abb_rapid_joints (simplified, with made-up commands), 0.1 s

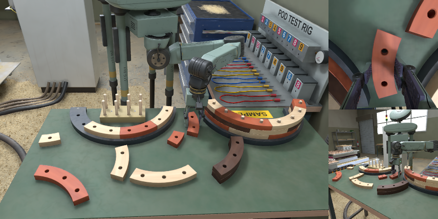R joints -68 98 78 132 77 93 -39, 571 7 0, 0 0 -100, -44 -90 0, 46. Torso joints 587. Base. Camera 1244 -490 636, -72 38 -58, 44 90 4
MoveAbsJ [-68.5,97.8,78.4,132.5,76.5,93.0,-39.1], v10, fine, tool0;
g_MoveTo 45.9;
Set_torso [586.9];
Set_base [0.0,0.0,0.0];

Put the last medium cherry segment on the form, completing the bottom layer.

MoveAbsJ [-67.7,99.5,74.6,131.9,72.8,94.7,-37.6], v200, fine, tool0;
g_MoveTo 36.5;
Set_base [-0.2,-0.1,0.0];
